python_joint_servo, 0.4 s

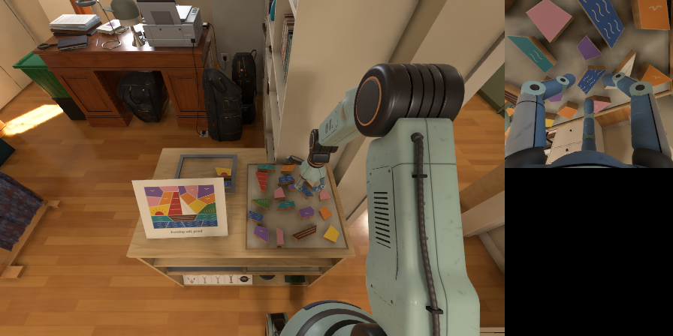R joints 2 46 100 1 29 54, 502 -13 72, -1 1 -100, 55 -84 -1, 47, tips 0 -32 147, 27 15 147, -27 16 147. Torso joints 314. Base. Camera 43 209 798, 60 -1 -80, -1 -100 0
arm.servo_j([0.030, 0.806, 1.750, 0.023, 0.509, 0.944])
arm.gripper.move(0.047)
arm.move_thumb(0.000, -0.032, 0.147)
arm.move_index(0.027, 0.015, 0.147)
arm.move_middle(-0.027, 0.016, 0.147)
torso.move(0.314)
base.move(0.000, 0.000, 0.000)

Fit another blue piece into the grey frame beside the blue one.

arm.servo_j([0.055, 0.835, 1.744, 0.019, 0.487, 0.964])
arm.move_index(0.028, 0.015, 0.147)
